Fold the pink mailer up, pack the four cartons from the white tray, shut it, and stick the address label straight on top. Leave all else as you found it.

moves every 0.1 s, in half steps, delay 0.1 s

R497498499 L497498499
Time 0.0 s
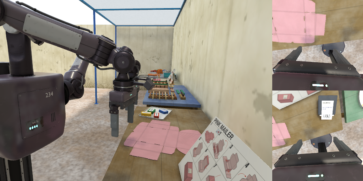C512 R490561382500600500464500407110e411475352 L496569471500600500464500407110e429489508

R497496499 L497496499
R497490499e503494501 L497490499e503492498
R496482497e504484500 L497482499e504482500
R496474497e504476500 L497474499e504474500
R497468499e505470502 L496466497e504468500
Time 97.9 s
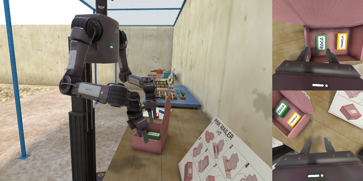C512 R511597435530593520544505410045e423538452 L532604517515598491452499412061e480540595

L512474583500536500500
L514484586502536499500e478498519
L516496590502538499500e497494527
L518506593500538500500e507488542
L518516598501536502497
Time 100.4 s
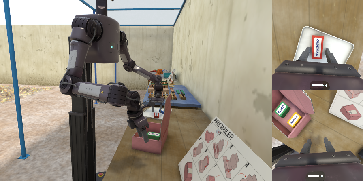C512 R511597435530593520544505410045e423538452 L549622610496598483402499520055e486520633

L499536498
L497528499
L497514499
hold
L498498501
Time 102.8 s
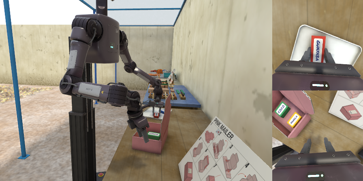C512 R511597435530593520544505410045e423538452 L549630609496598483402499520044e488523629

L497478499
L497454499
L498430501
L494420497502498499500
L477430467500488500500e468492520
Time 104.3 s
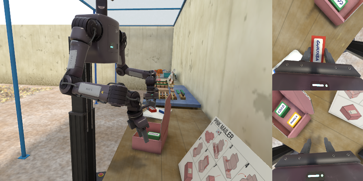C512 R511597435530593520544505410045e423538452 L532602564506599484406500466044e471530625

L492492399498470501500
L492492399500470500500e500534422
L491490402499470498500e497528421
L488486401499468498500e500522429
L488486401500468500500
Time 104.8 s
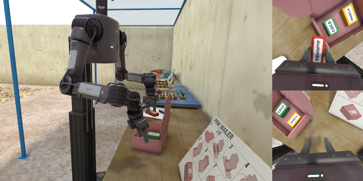C512 R511597435530593520544505410045e423538452 L530600533510599487422500437044e471540602

L487488402500470500500
L485492403500470500500
L485496403499468498500
L485502403499468498500
L484510406498470501500
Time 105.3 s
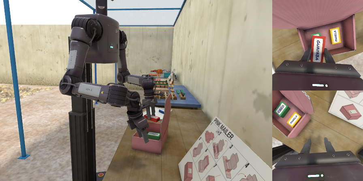C512 R511597435530593520544505410045e423538452 L527598508514599491442500419044e477542590

L482516407498470501500
L482522407499470498500
L484524413499472498500
L490514449497484499500
L497502486
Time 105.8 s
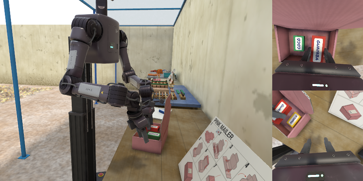C512 R511597434530593520544505410045e423538452 L523604483516599495466501406044e488538571

L499498503498500501500
L498498505
L497504504
L498532501
L500560500
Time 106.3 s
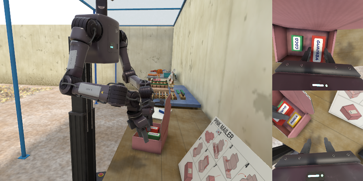C512 R511597435530593520544505410045e423538452 L523606482516599494467500406044e488538570

L501570502
L499568503e519488480
L497548504
L499524503
L498512501
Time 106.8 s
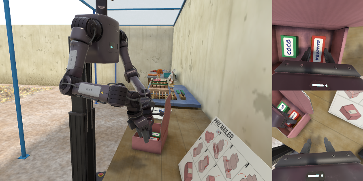C512 R511597435530593520544505410045e423538452 L523622482516599495467500406044e492536566

L497508504500500500507
L497508504
hold
hold
hold
hold
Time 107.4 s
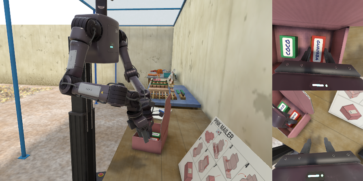C512 R511597435530593520544505410045e423538452 L523623482516599494467500406044e492535565

hold
hold
hold
hold
hold
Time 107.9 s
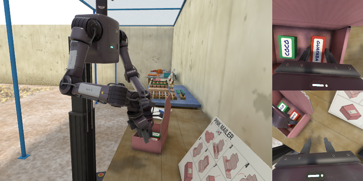C512 R511597434530593520544505410045e423538452 L523624482516599495467500406051e492536565

hold
hold
hold
hold
L500498504
hold
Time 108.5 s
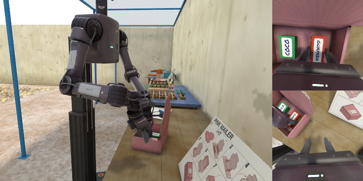C512 R511597435530593520544505410045e423538452 L523624482516599495467500406051e492536565

L500498504
hold
hold
L495470503
L491442505
L492432507
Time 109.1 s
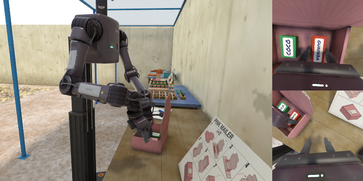C512 R511597435530593520544505410045e423538452 L523622482516599495467500406051e492536567

L492438514500498500505
L503454546500492500500
L517474584500486500510
L523484604500484500500
L524486605500484500515
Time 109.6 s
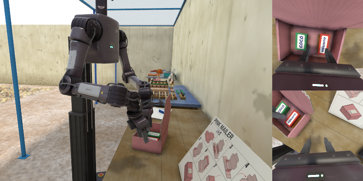C512 R511597434530593520544505410045e423538452 L524608492516599495472500404051e486540579

L523488604502482499500
L524490601502482499505
L524492601500484500500
L525494603500484500505
L525496603502484499500e468494541
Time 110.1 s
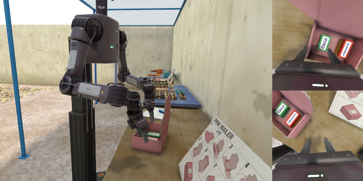C512 R511597435530593520544505410045e423538452 L531604520517599498488500401071e476541597

L527498602502484499505e469494535
L529500601500484500500e464494527
L527504602500484500504e465494519
L529506601500484500500e472494516
L530506600500484500500
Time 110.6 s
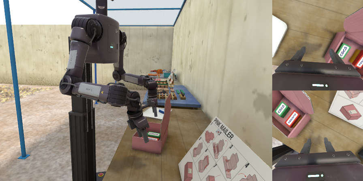C512 R511597435530593520544505410045e423538452 L538604548517599500503500400085e465539607

L530506600500482500500
L530510600502484499500
L530512600502484499500
L530510600500484500500
L531512597500484500500e514498508
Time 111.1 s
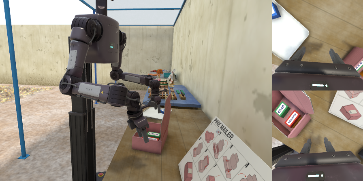C512 R511597435530593520544505410045e423538452 L547607576517599503519500402085e460538609

L533512596502484499500e522496515
L532512599502484499500e525496516
L532514599500486500500e529494516
L534514598500486500500e535492517
L533514596500484500500e537490521
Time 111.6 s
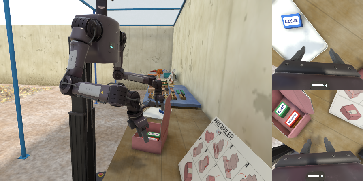C512 R511597435530593520544505410045e423538452 L557611606516599506534500406085e467537613

L531516597500484500500
L533516596502484499500
L533514596502484499500
L530512591500486500500
L517508555500492500500
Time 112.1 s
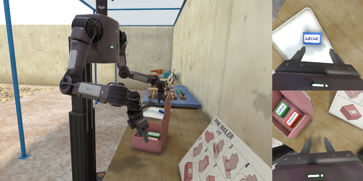C512 R511597435530593520544505410045e423538452 L566616630514599508547500412085e477534617

L503502517
hold
L496496497
hold
hold
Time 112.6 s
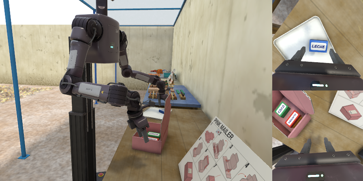C512 R511597435530593520544505410045e423538452 L568617637514599508550500413085e481532619

L499498498
L498498497
hold
hold
hold
L501516502500500500504
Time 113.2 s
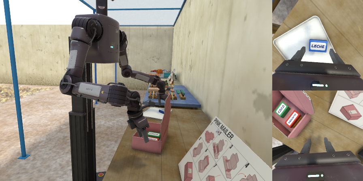C512 R511597435530593520544505410045e423538452 L568617636514599508550500413085e481532619

L504534507500498500500
L503540505
L501538502
L498522501
L497504502
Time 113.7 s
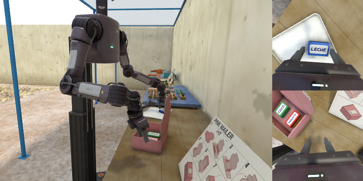C512 R511597435530593520544505410045e423538452 L569626637514599508551500414089e485531618

L492498507
L491500512
L491510509
L496522505
L497518502
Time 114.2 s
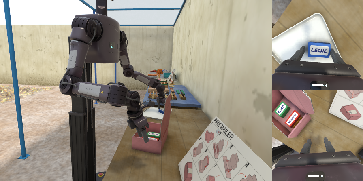C512 R511597435530593520544505410045e423538452 L568627639514599508550500414089e485531619

hold
hold
L497496499502500499497
L499496498502500499496
hold
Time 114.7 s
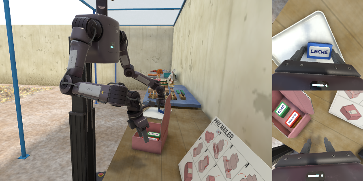C512 R511597435530593520544505410045e423538452 L568630640514599509551500414089e486531618

hold
L497500499
L497498499499500498497
hold
L497498499500500500497
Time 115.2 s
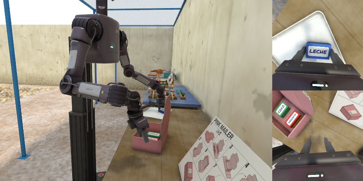C512 R511597435530593520544505410045e423538452 L568630639515599509551500414082e485531618

hold
L497498499500500500497
hold
hold
L498498501500500500497
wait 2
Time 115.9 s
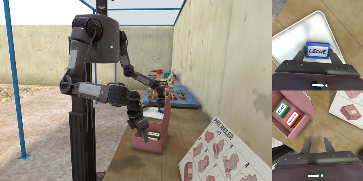C512 R511597435530593520544505410045e423538452 L568630639514599509551500414076e486531618

L499498498
L499494498
L499476498
L497454499
L497434499
L496422493500502500500
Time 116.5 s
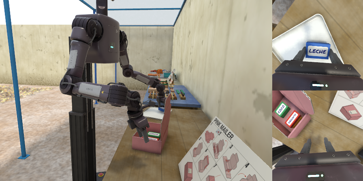C512 R511597435530593520544505410045e423538452 L568623639514599509551500414076e483531619

L488430461500508500500
L478446423500514500500
L474456404500518500500
L475460402500518500500e473516472
L474466400498518501500e479516470
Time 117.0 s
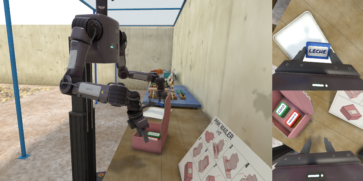C512 R511597435530593520544505410045e423538452 L564607623516598507541500409076e474535616

L473472398498520501500
L475476397500520500500
L475478397500518500500
L473484398498518501500
L471488399498518501500
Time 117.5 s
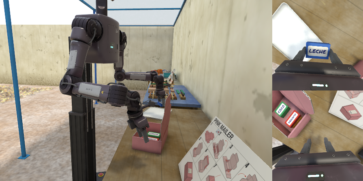C512 R511597435530593520544505410045e423538452 L557600595517599504524500403076e467539607

L471490399500518500500
L470492400500518500500
L468494401500518500500
L468494401499518498500
L468496401497518499500
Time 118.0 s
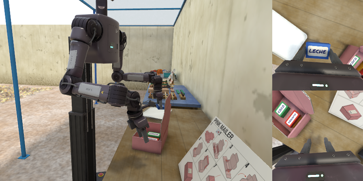C512 R511597435530593520544505410045e423538452 L549598567517599502507501400076e464540601

L467498399498520501500
L467498399500520500500
L466502402500520500500
L468506401498520501500e543500487
L468508401497520499500e549500482
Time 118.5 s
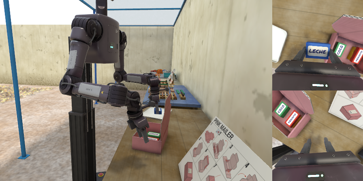C512 R511597435530593520544505410045e423538452 L541598539517599499488501401076e469541600

L472512404499518498500e551500476
L472518404500518500500e550498466
L473520403498520501500e549494457
L474520409498520501500e547494453
L483510445e528496468
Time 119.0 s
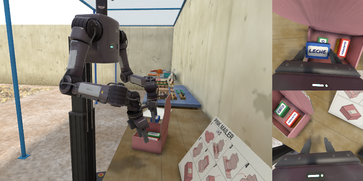C512 R511597435530593520544505410045e423538452 L533603512516599495470500405076e483540592

L494502485e508500489
hold
L498498505
L499496503499502498500
hold
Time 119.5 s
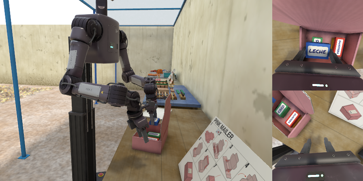C512 R511597435530593520544505410045e423538452 L532604507516598494467500406076e486540588

L500516500
L498548501
L499568503
L500572504498500501500
L500560504
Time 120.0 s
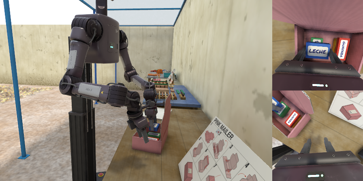C512 R511597435530593520544505410045e423538452 L532616507517598495467500406076e491538589

L499538503
L498516501
L497508502
L497504504500500500507
hold
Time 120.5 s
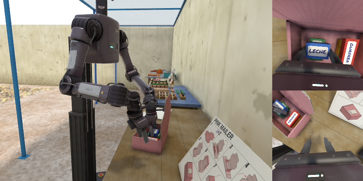C512 R511597435530593520544505410045e423538452 L532624507516599494467500406076e493537588

hold
hold
hold
hold
hold
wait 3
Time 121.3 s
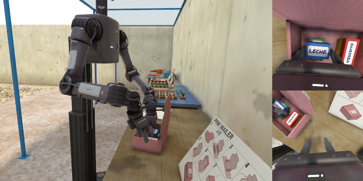C512 R511597435530593520544505410045e423538452 L532624507516599494467500406083e493538588

L500500504
hold
hold
hold
R515526506493486499500e505492476 L495470503
R530552509487472501500e515488464 L491440505
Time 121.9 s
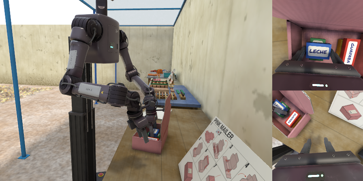C512 R513599435529594519548503412045e423537450 L532622507516599494467500406083e492538589

R529548507485468502500 L490432506
R524530507484468500500 L494436510502502499493
R520512507484468500500 L514444538503516498500
R515498506484468500500 L534452566503530496486
R512488505484468500500 L543460577503536496500e499496535
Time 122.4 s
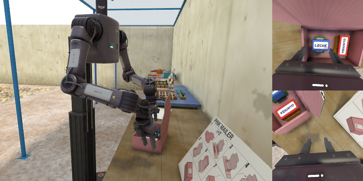C512 R519607436523596513572492431045e429535444 L535605515517598493456502410083e486539595

R513480507486468499500 L544464574503536498479e505494525
R520470507486468499500 L542468568505536497500
R526458506484466500500 L538474564505536497494
R533444509485468502500 L536478556503536498500
R535438510487470501500 L534482550503536496493
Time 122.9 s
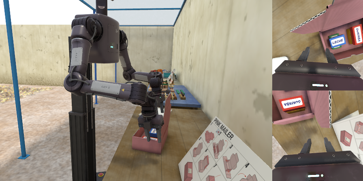C512 R525599438521598507589484456045e433533440 L545598532517598491430506429056e488537602

R523460508491482500500 L531488543504536495500
R505486504 L526492538505538497496
L523494529503538498500
L521496521503536496500
R498498501 L519498514504536495500
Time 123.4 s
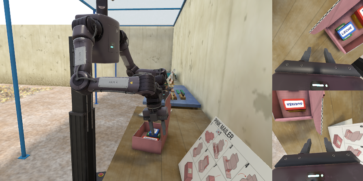C512 R529592439520598504593483467045e440532438 L554595542516598488408511461045e495531611

L519498510504536495500
L519498505503536496500
L517498502503536498500
L517494497503536496500
L516494491503536496500
